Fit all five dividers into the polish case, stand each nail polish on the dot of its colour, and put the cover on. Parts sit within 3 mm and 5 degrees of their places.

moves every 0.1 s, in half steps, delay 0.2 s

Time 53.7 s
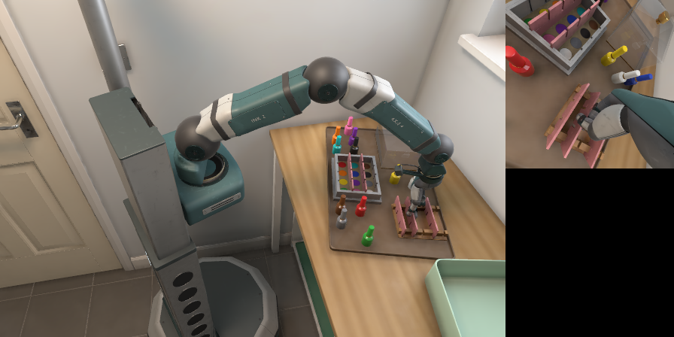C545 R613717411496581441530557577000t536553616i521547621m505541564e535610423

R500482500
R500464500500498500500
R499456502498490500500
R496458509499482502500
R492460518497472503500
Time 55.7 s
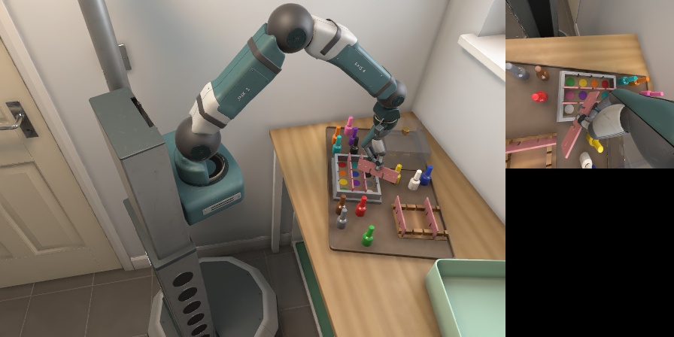C545 R591699448546578458447562558000t537554617i521548621m505541564e515587439

R467508541499462502500
R470512536499462502500
R476514527499464504500
R483514521499468504500
R490512511499476504500
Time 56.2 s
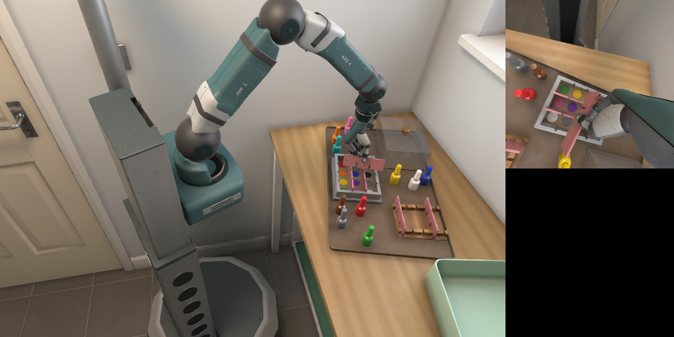C545 R583701459556579474429561535000t537554617i521548621m505541564e512585443

R495510503500486502500
R498508500
R500504500500498500500
hold
R500500500
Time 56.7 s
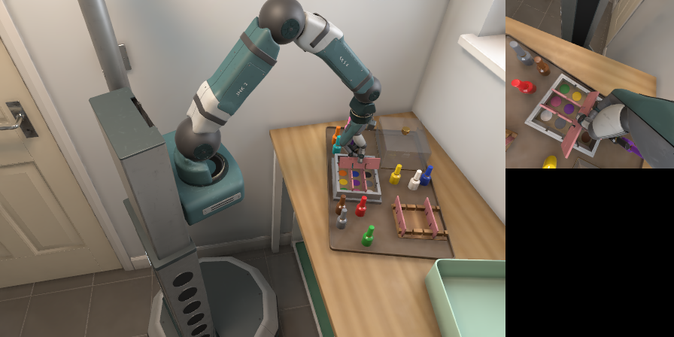C545 R582704460557580481424560526000t537554617i521548621m505541564e512586444

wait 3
R500506500499502504500
R498510500498502507500
R499510502
R498506500499502502500
R500506500
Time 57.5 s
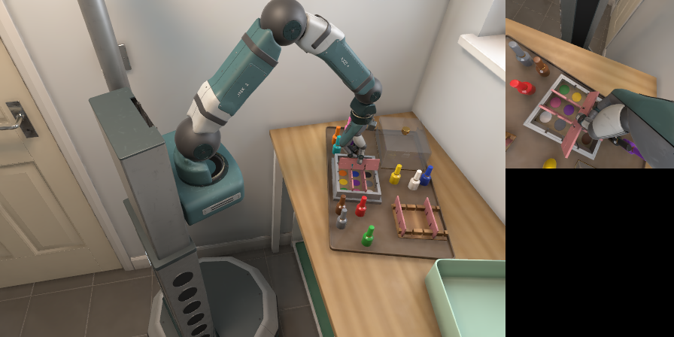C545 R582705461555581480423558525000t537554617i521548621m505541564e514587445

R502508500
R501510498
R500510498
R498510499
R498510500
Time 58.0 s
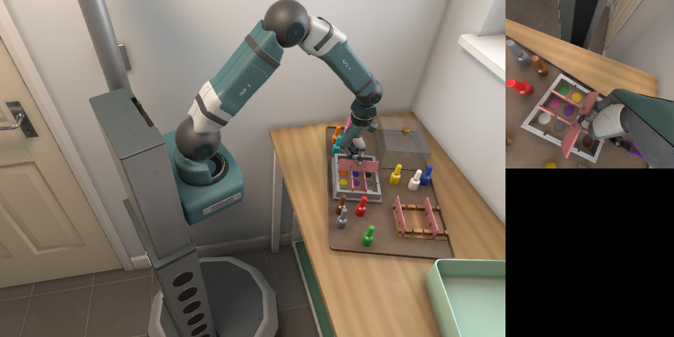C545 R582707460554582479423558526000t537554617i521548621m505541564e515589445

R500508500
hold
R499502502
R499502504500498500500
R502502501
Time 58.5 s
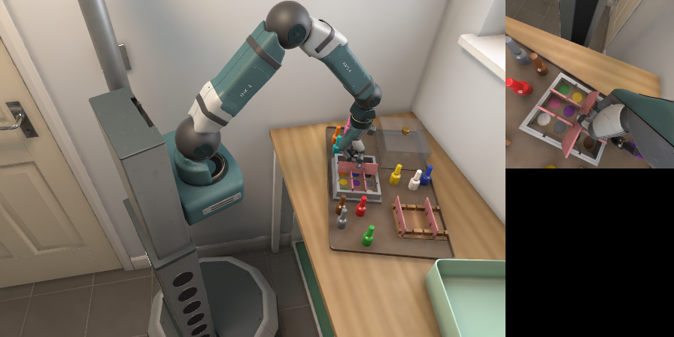C545 R582709460554582479423558526000t537554617i521548621m505541564e516589446

R503502497500500500500
R504500499
R503500503
R501500504
R499502502
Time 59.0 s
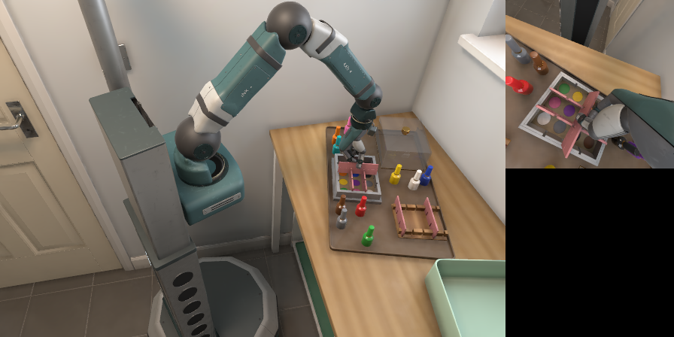C545 R582709461554582479422558526000t537554617i521548621m505541564e516590446

R498502499
R497502497
hold
hold
hold
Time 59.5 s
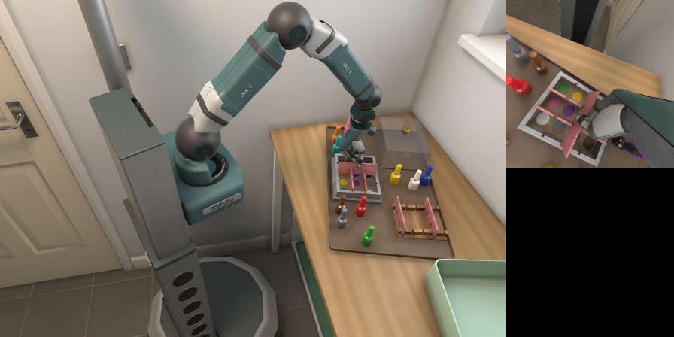C545 R582710461554582479422558526000t537554617i521548621m505541564e516590446

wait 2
R499500494500502500500
R500502490
R500502490500502500500
R500504490500502500500
R500504492
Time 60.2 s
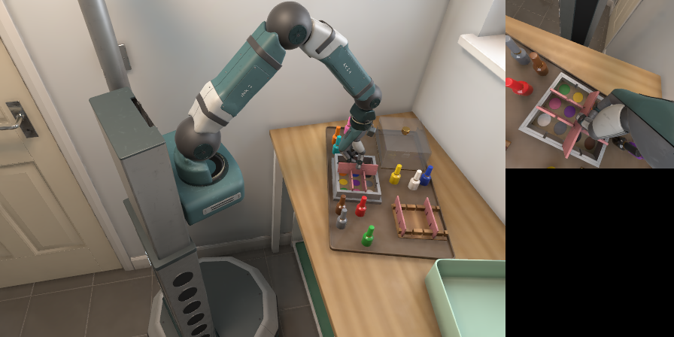C545 R582710460554582479423558526000t537554617i521548621m505541564e516590445

R499506494
R500506498
R500508500
R501510498
R501514498
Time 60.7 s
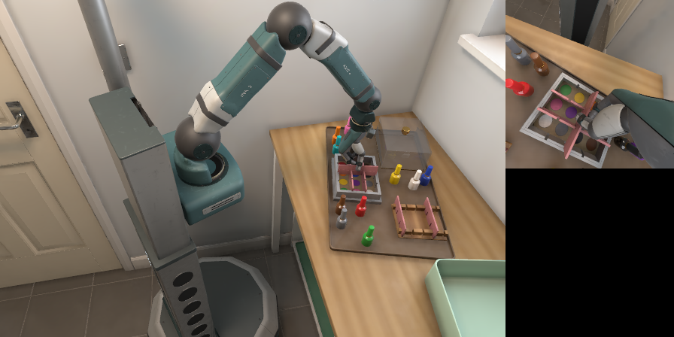C545 R581711459554581479423558526000t538553617i521547620m505541564e517590445

R501514496
R501510496
hold
hold
hold
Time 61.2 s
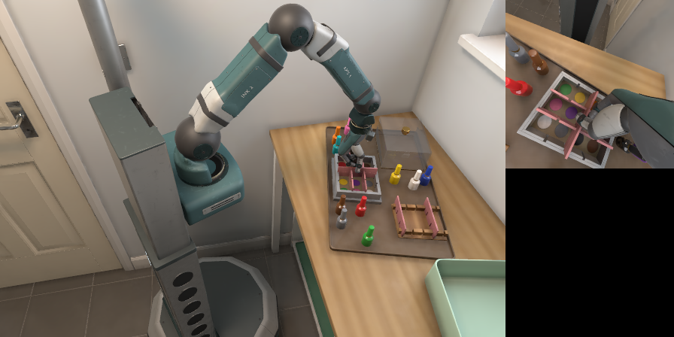C545 R581713459554581479423558527000t538553617i521547620m505541564e518591446

Rt501499500
Rt502499500
Rt502499500
Rt501499500
Rt501500500
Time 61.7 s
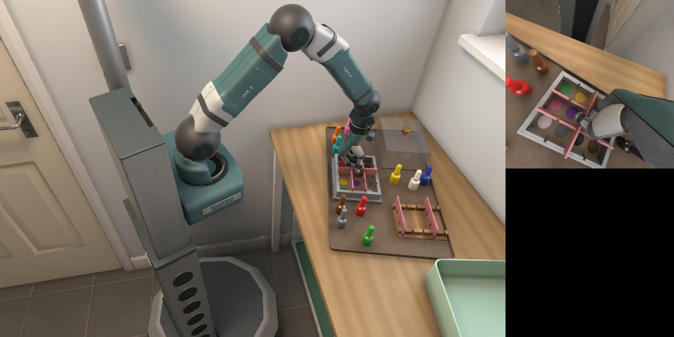C545 R582713459554581478423558527000t541553616i521547621m505541564e518591446

Rt502500500
Rt503500500
hold
Rt503500499
Rt503500499
Rt503500499
Rt503500499
Rt503500499
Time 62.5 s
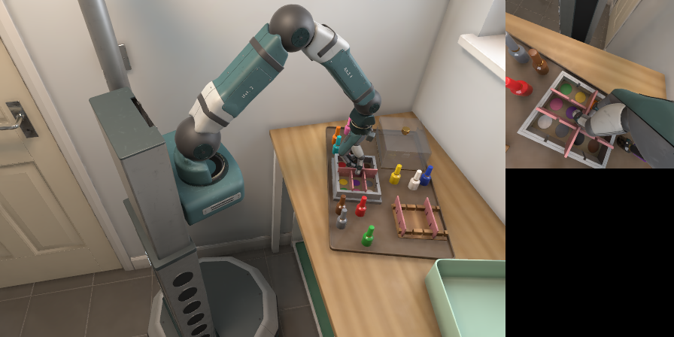C545 R582713459554582478423558527000t547552615i521548621m505541564e518591446

R498496500501500498500
R499490502502498493500
R496484499
R492480494501500498500
R491490490500502500500
R493502489500502500500
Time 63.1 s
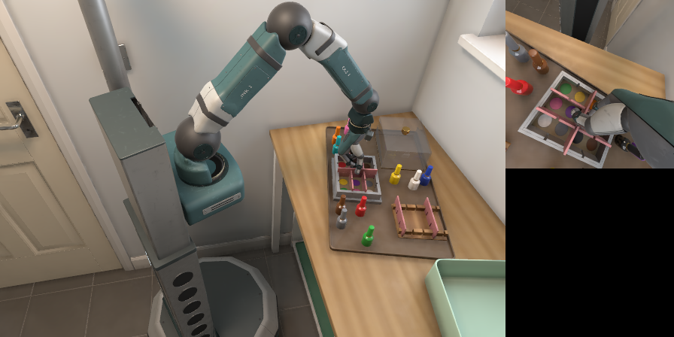C545 R581711459556580480425560527000t550552614i522549622m505541564e515588445

R493510489500502500500i501501500
R495512489i501502501
R498510490
hold
R500504490
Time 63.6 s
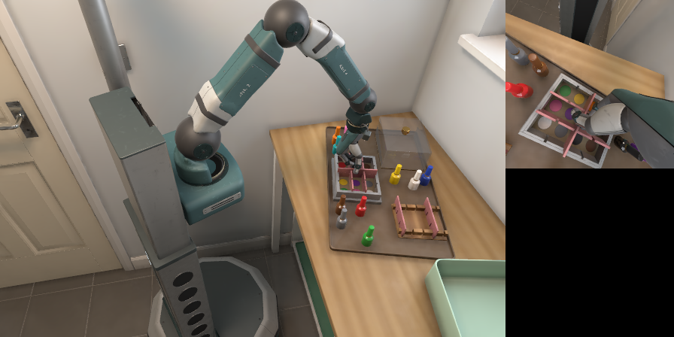C545 R580711459557580479425561527000t550552614i521546619m505541564e515588445

hold
Ri500502501
R500502498
R500498506500498502500
R500494502
R498494492500502500500
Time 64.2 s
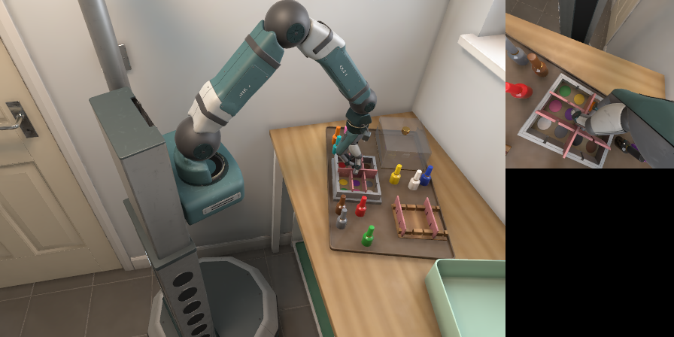C545 R580711459556580479425560527000t550552614i521547620m505541564e515588445

R499500488
R500508492
R500510498
hold
hold
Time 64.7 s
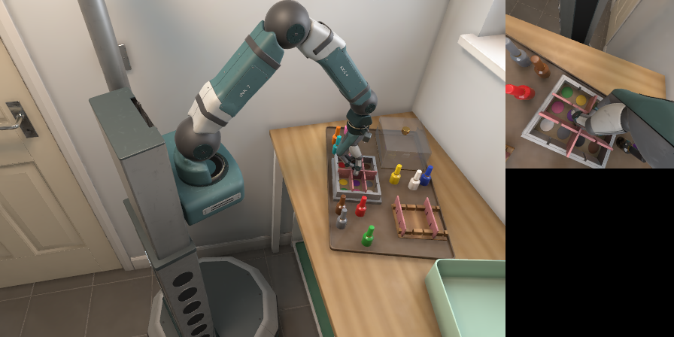C545 R580712457556580479425560528000t550552614i521548620m505541564e515588444

hold
R502484500500502500500
R502468501500504500500
R507468496501516498500
R516482490501526498500
R526490479501534498500
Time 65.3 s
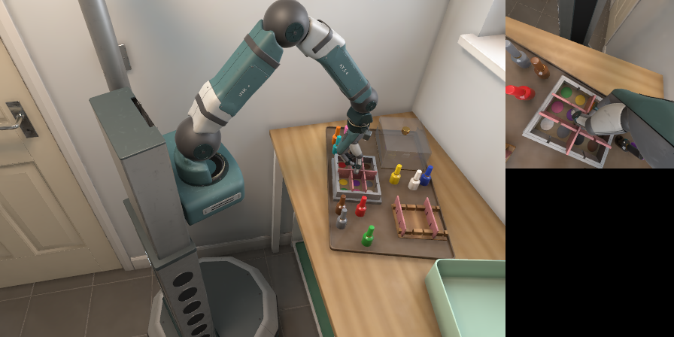C545 R580708457556580478426560530000t550552614i521548621m505541564e513587444

R534492473501536496500
R539492466501536496500
R544494462501536498500
R549496457501536498500
R551498456501536496500
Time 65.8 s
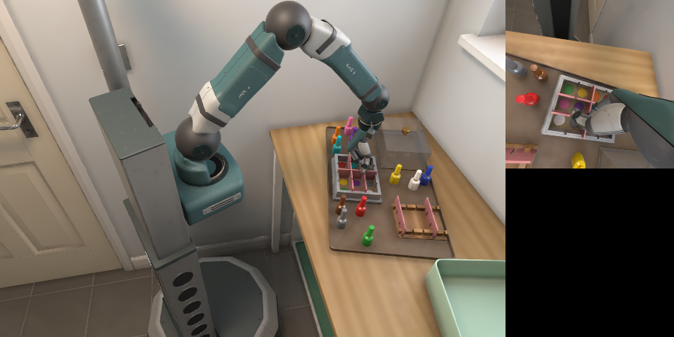C545 R588705450549579462441562552000t550552614i521548621m505541564e517589440

R552498452503536495500
R552500452501536496500
R555502449501536498500
R557502449501536498500
R557504447503536495500
